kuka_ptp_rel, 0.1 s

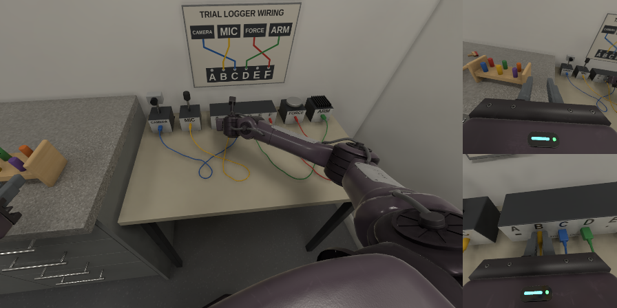R joints 50 42 -59 73 -15 -49 -93, 742 -326 50, 77 -28 -58, -35 -94 -1, 10. L joints -27 54 28 143 -27 -31 -107, 507 262 276, 95 -20 -23, -20 -98 1, 29. Torso joints 685. Base. Head -26 48. Camera 127 -35 594, 60 -30 -74, -44 -90 0

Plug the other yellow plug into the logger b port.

R: GRIP(24.5)
